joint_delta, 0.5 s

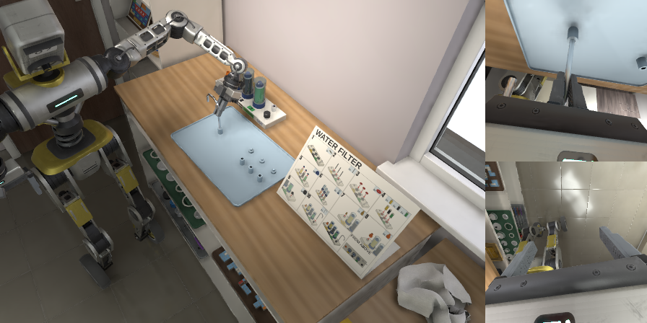R joints -12 112 33 132 -61 90 -129, 288 -283 298, 0 0 -100, 0 -100 0, 110. L joints 43 99 -70 84 -47 81 53, 271 490 119, -5 -57 -82, 98 -17 5, 9. Torso joints 451. Base. Camera 1129 -305 1111, -45 50 -74, 74 67 0

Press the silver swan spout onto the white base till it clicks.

L539526555512477584526491 B500500500
